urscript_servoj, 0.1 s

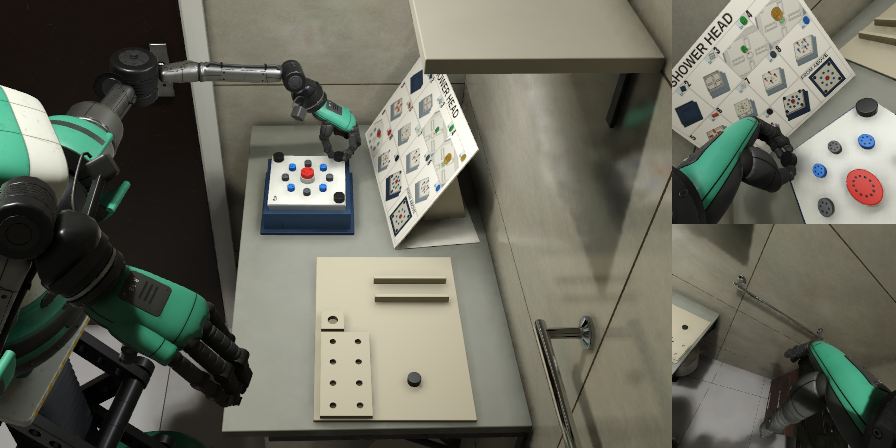R joints 129 50 -61 85 -95 115 -147, 438 -272 547, 0 0 -100, 100 0 0, 96, tips 15 -12 123, 21 106 124, 4 106 125, -13 107 122, -28 104 102. L joints 101 98 -103 78 100 -47 -15, 421 658 95, -2 0 -100, -99 -16 2, 16, tips 15 -30 124, 24 -62 126, 6 -61 125, -10 -42 56, -22 -42 51. Torso joints 267. Base. Camera 665 -671 1154, -13 71 -69, 98 19 1
servoj([2.2481, 0.8647, -1.0671, 1.4813, -1.6605, 2.0144, -2.5577]) # right
rq_move(0) # right
set_thumb([0.015, -0.012, 0.123]) # right
set_index([0.021, 0.106, 0.124]) # right
set_middle([0.004, 0.106, 0.125]) # right
set_ring([-0.013, 0.107, 0.122]) # right
set_little([-0.028, 0.104, 0.102]) # right
servoj([1.7616, 1.7167, -1.8056, 1.3567, 1.7449, -0.8128, -0.2658]) # left
rq_move(212) # left
set_thumb([0.015, -0.030, 0.124]) # left
set_index([0.024, -0.062, 0.126]) # left
set_middle([0.006, -0.061, 0.125]) # left
set_ring([-0.010, -0.042, 0.056]) # left
set_little([-0.022, -0.042, 0.051]) # left
set_torso([0.267])
set_base([0.000, 0.000, 0.0000])

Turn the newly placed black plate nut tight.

servoj([1.7759, 1.6152, -1.8496, 1.1200, 2.1354, -0.9755, -0.9004]) # left
rq_move(252) # left
set_thumb([0.017, -0.045, 0.120]) # left
set_index([0.023, -0.053, 0.123]) # left
set_middle([0.006, -0.057, 0.123]) # left
set_ring([-0.011, -0.043, 0.055]) # left
set_base([0.000, 0.000, 0.0002])
